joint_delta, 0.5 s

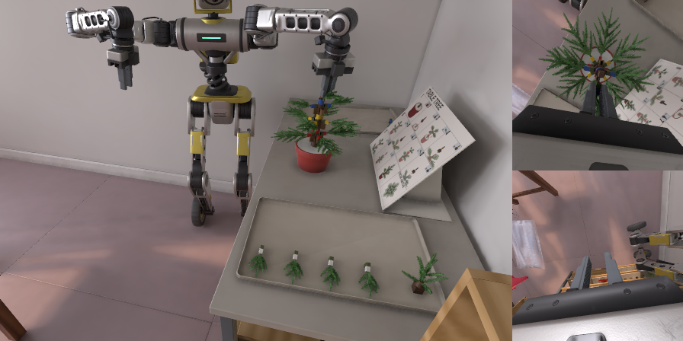R joints 107 54 -91 111 100 -107 -26, 396 -252 1050, -2 -16 -99, -99 12 0, 25. L joints 109 -9 98 67 -115 -101 -44, 468 418 1064, -17 -5 -98, -25 97 -1, 8. Torso joints 401. Base. Camera 1374 242 1376, -83 -4 -56, -5 100 1

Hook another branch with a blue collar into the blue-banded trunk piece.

L484491503519511519493492 B500500500
